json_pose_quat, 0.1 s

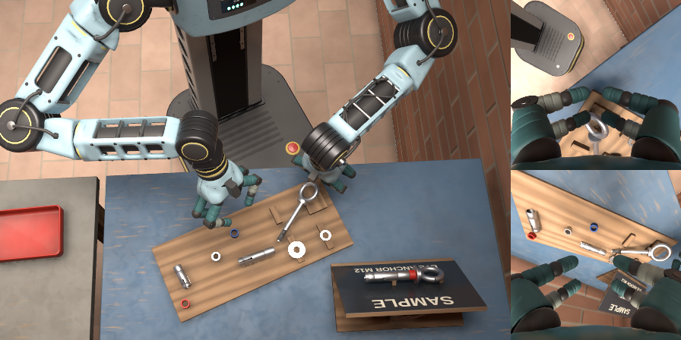R 420 -202 135, 41 7 -91, -33 94 -8, 40, tips 19 -28 112, 19 28 113, -19 28 112, -19 -28 113. L 401 18 48, -8 15 -99, 87 49 0, 13, tips 19 15 109, 19 -15 109, -19 -14 109, -19 15 109. Base. Camera 708 -297 1228, -30 15 -94, 44 90 0
{"right": {"position": [0.420, -0.202, 0.135], "rotation": [0.214, -0.171, 0.962, -0.002], "gripper": 0.040, "thumb": [0.019, -0.028, 0.112], "index": [0.019, 0.028, 0.113], "middle": [-0.019, 0.028, 0.112], "ring": [-0.019, -0.028, 0.113]}, "left": {"position": [0.401, 0.018, 0.048], "rotation": [0.072, -0.505, -0.859, -0.043], "gripper": 0.013, "thumb": [0.019, 0.015, 0.109], "index": [0.019, -0.015, 0.109], "middle": [-0.019, -0.014, 0.109], "ring": [-0.019, 0.015, 0.109]}, "base": [0.000, 0.000, 0.000]}

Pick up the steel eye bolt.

{"right": {"thumb": [0.019, -0.029, 0.112], "middle": [-0.019, 0.028, 0.113]}, "left": {"position": [0.396, 0.022, 0.029], "rotation": [0.078, -0.490, -0.867, -0.042], "gripper": 0.014, "index": [0.019, -0.014, 0.109], "middle": [-0.019, -0.015, 0.109]}}
